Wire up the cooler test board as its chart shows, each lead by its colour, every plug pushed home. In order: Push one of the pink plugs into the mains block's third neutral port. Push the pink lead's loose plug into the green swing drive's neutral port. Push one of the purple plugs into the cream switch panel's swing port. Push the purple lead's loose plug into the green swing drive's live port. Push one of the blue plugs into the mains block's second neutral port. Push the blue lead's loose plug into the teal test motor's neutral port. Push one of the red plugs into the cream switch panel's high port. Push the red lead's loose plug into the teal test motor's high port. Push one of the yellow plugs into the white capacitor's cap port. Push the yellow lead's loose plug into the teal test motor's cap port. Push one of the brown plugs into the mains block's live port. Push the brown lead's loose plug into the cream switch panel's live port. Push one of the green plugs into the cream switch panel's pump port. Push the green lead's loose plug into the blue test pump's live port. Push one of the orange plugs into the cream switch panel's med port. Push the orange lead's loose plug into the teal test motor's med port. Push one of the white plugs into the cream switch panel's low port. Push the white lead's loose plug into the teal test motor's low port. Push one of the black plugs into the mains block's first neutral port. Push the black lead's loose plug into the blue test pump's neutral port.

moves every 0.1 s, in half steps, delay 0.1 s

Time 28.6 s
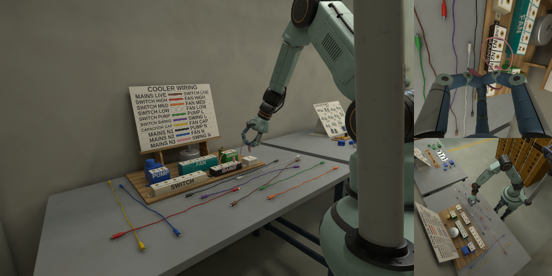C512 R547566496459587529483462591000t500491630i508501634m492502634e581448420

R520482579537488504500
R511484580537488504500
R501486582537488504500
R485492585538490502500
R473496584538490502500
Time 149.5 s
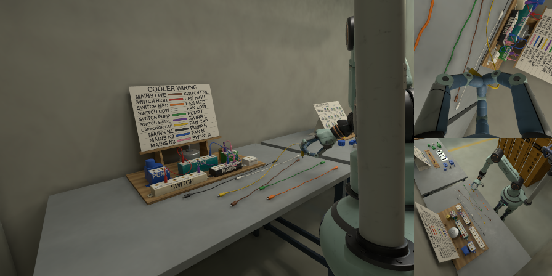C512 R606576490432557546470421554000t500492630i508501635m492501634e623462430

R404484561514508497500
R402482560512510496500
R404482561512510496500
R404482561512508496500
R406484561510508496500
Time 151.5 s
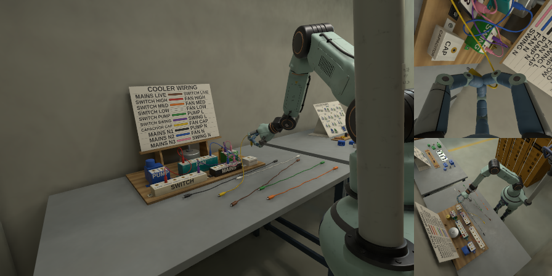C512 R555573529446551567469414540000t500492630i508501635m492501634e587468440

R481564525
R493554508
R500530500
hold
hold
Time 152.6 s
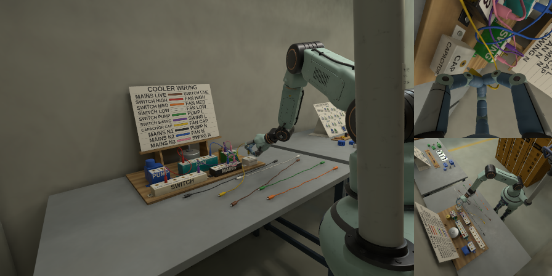C512 R553584532446550568469414540000t500492630i508501635m492501635e586477445

R502506501501500503500
R502510501502500505500
R500512500
R500512500501500503500
R500510500
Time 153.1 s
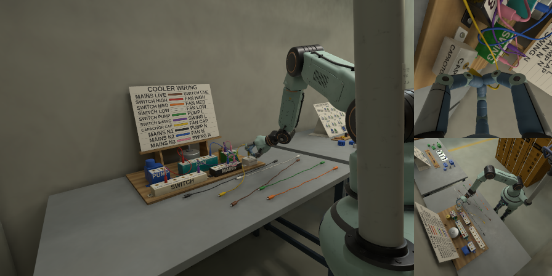C512 R553587532445548568471412539000t500492630i508501635m492501635e586480447

R500512500
R500514500498500499500
R500516500495500496500
R500518500492500493500m522490480
R500520500
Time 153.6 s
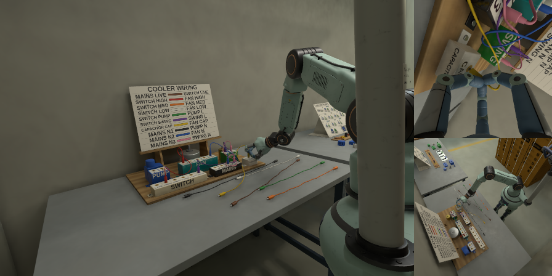C512 R553589532446550567470413540000t500493630i508502635m492502635e586482447

R500524500495502496500
R500524500
R500520500496500498500
hold
hold
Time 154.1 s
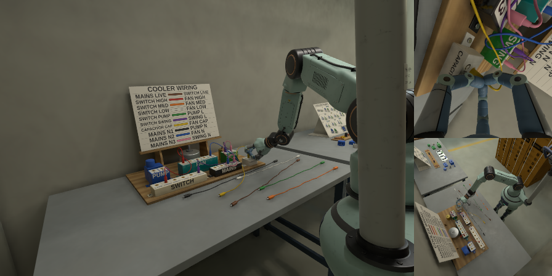C512 R553590532447552566469415542000t500494630i508504635m492504635e586482447

R500514500i477488480
R499508502
R499504502
R500502500m522488480
R500502500t500509493
hold
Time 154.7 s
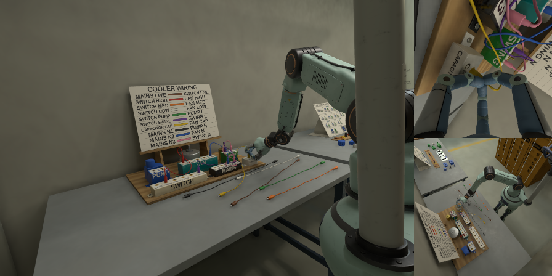C512 R553590532447553566468415543000t500493630i508503635m492503635e586481447

hold
R500500500500500500500
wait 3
Rt500509493i479490481m521490481
Rt500502497i488495488m512495488
R500502500t500493501i501503495m498503495
Rt500488503i508507498m491507498
Rt500488504i509508499m491508499
R502502501t500489503m492506501
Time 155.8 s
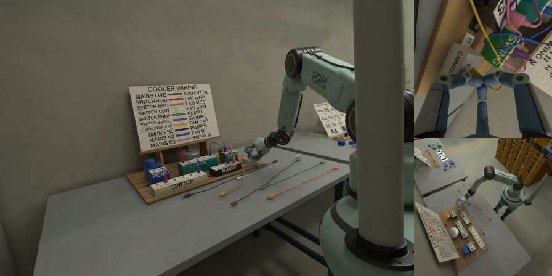C512 R553590532447553566469415543011t500487631i512506632m488506632e586481447

Rt500491502i503502500m497502500
Rt500491502
R503504497t500491503
R508494490t500491504
R516480481t500491504
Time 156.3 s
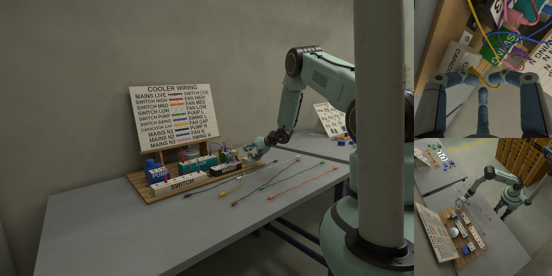C512 R553589532447553566468415543023t500481631i517510632m483510632e586479446

R526464467t500494503
R532450459497502501500t500503499
R533442451488506504500t500506498
R523448449478508506500t500506498
R502466451473512508500
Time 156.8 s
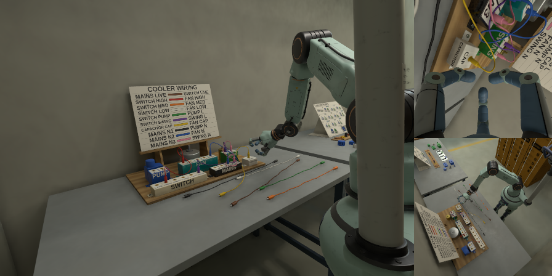C512 R560578523448555565471417547025t500478633i517510632m483510632e589467439

R483482452468514509500
R471494454467514508500
R469500453465514507500
R467502454465514505500
R467504459465514505500
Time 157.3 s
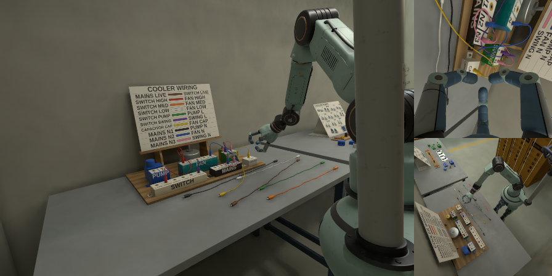C512 R555573508451570553486434574023t500481632i517510632m483510632e585455428

R465504460465514505500
R466506460466514504500
R470506462469514502500
R470504462469514502500
R470504462470514501500
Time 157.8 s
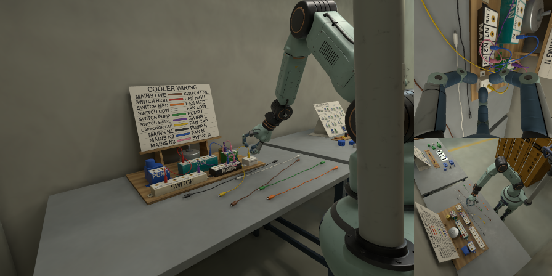C512 R546575497455581537500459591023t500481632i517510632m483510632e580452424

R471506465470514501500
R473506465470514501500
R472506463470516499500
R469504459468518498500
R469506459467518497500
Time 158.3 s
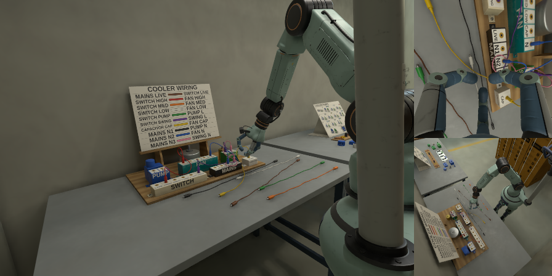C512 R538576486458589520514485598023t500481632i517510632m483510632e575451422

R469506459467518497500
R468506461467518495500
R468506461467518495500
R467508459469520496500
R468510461470520494500
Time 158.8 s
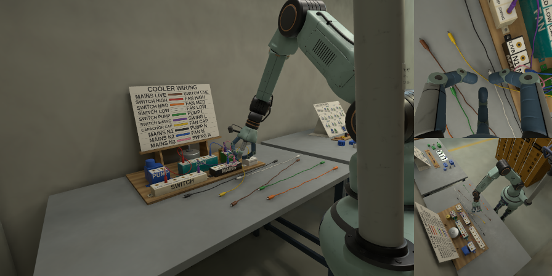C512 R529578475463593499531514594023t500481632i517510632m483510632e570453422

R466514460468520494500
R467518463470520494500
R467524463470520494500
R469530466471520492500
R472536469473520493500
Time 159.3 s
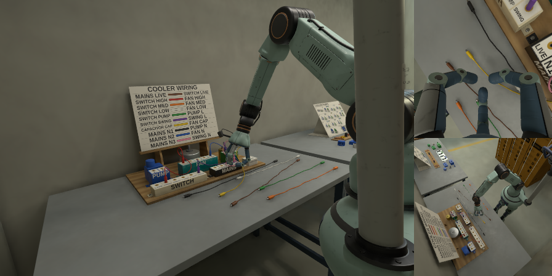C512 R520583463466592479550537578023t500481632i517510632m483510632e563460426

R477540476476520495500
R480542479481516494500
R483540482486510497500
R487530488494506498500
R494516493498502499500
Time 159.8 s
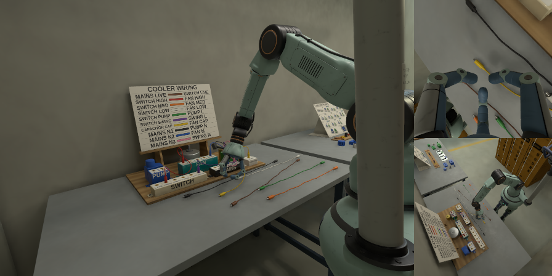C512 R514594457467588467562547563023t500481632i517510632m483510632e558468431

R499504497
hold
hold
R493518491500504500500
R488536482500508500500
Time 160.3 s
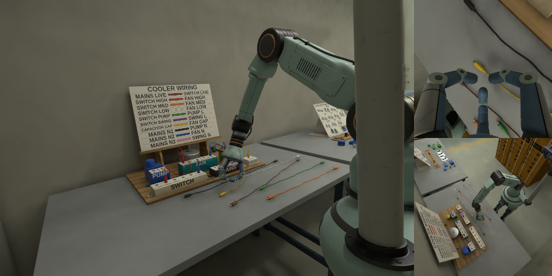C512 R513595456467588467563547562023t500481632i517510632m483510632e557469431

R486548477500510500500
R487550480502510501500
R491542485
R496530494500502500500
R498516499
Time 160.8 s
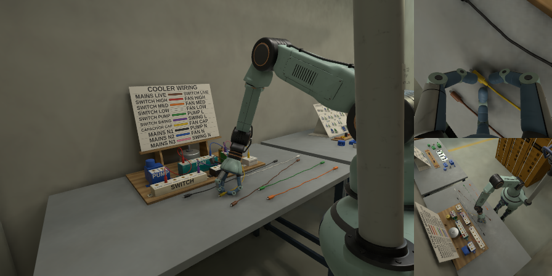C512 R510607451465588470567547558022t500481632i516509631m483509631e553476433

Rm500501502
Ri500502502
Rt500501501
Rt500504501i497500502m503500502
hold
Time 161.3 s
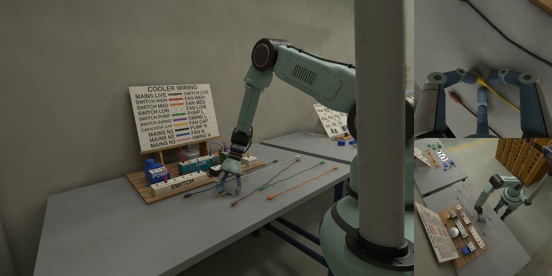C512 R510607451465589470567546558020t500480632i516508632m484508632e553476433

Rt500504500i496499501m504499501
Rt500504501i496499501m504499501
Ri496498500m504498500
Rt500504501i496498500m504498500
Rt500499501i496498500m500501500
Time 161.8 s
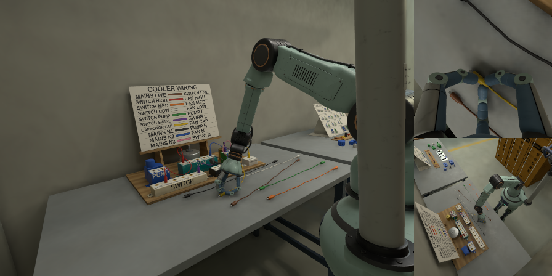C512 R510607451464588470567547558012t500482632i510506632m489506633e553476433

Ri496498500m500501500
Ri499500499m502500499
Rt500506498i493497495m508497495
R500508500500500500500t500511495i487494489m514493490
Rt500514493i483491485m518491486
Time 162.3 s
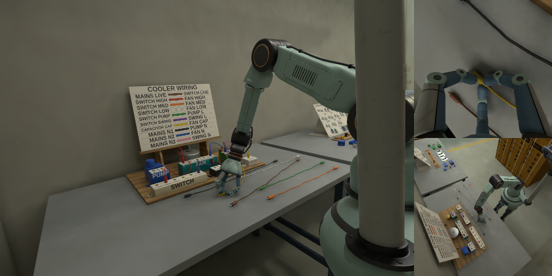C512 R510607451464588470567547557010t500482631i509504632m489505632e553476433

R500506500
R500490500t500506499m517493487
R504470502502498501500t500506499i483493486m518494486
R507452505510492502500
R508442507517484505500t500506498i482493486m519493486
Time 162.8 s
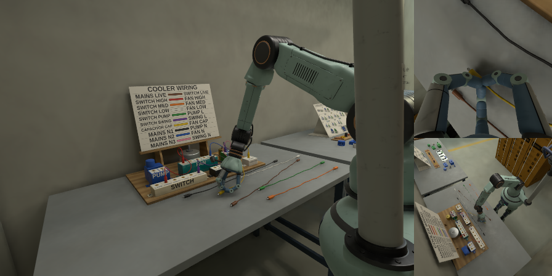C512 R511603452464589471566546559001t500491628i508501632m491501632e554474432

R510440508523480507500t500507497i481492485m519493485
R511442511527478509500
R509444515529476508500t500508496i480492484m520492484
R508448518530476506500i480492483
R509452525530476506500m520492483
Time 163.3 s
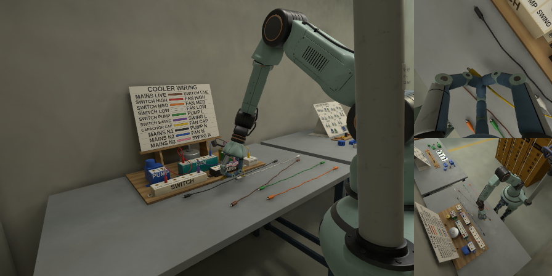C512 R513587456463592486549532581001t500491629i508501633m491501633e559459423

R510456530528478505500i479491482m521492482
R510460534528478505500t500509494
R508462538530478506500
R509466542530478506500
R509472542531478504500
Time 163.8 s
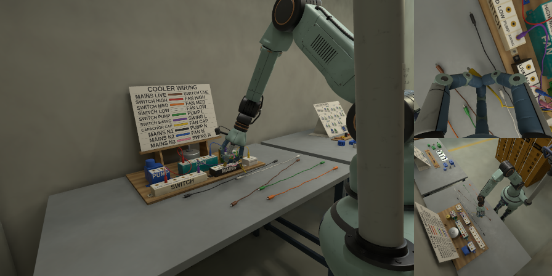C512 R516576465459591503528509595001t500491630i507501634m492501634e565450416

R509476547531478504500
R509476547531480504500
R508476549533480503500
R506476548533478503500
R504478549532478502500
